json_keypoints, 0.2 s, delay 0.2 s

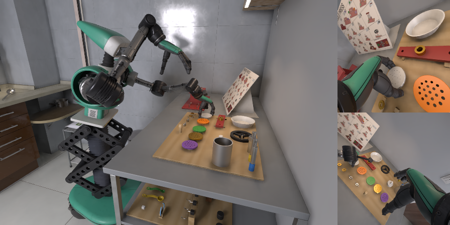R 472 -235 327, 5 0 -100, 100 1 5, 96, tips 15 -12 123, 21 106 124, 4 106 125, -13 107 122, -28 104 102. L 664 24 26, 0 0 -100, -87 -50 -1, 74, tips 15 -1 125, 23 -90 125, 6 -91 125, -10 -41 66, -22 -39 60. Base. Camera 488 -1084 447, -5 94 -35, 100 5 0
{"right": {"points": [465.5, -235.0, 446.4, 414.0, -235.0, 323.5, 529.8, -234.1, 329.7], "thumb": [14.9, -12.1, 123.1], "index": [21.1, 105.7, 124.2], "middle": [3.9, 106.3, 125.3], "ring": [-12.5, 106.7, 121.6], "little": [-28.2, 104.4, 102.2]}, "left": {"points": [663.1, 23.9, 146.3, 622.7, 0.9, 26.1, 704.5, 48.0, 26.6], "thumb": [15.4, -1.4, 124.7], "index": [23.4, -90.4, 125.3], "middle": [6.3, -91.1, 125.1], "ring": [-9.9, -40.5, 66.2], "little": [-21.6, -39.1, 59.7]}, "base": [0.0, 0.0, 0.000]}

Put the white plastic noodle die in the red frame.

{"right": {"points": [465.2, -234.9, 446.6, 413.8, -234.9, 323.7, 529.6, -233.9, 329.9]}, "left": {"points": [663.1, 23.9, 146.4, 632.5, 6.4, 26.2, 694.5, 42.1, 26.6], "thumb": [15.4, -12.5, 124.6], "index": [23.5, -81.7, 125.3], "middle": [6.3, -82.8, 125.1], "ring": [-9.9, -40.6, 64.2], "little": [-20.6, -39.1, 57.7]}, "base": [0.2, 0.0, -0.001]}
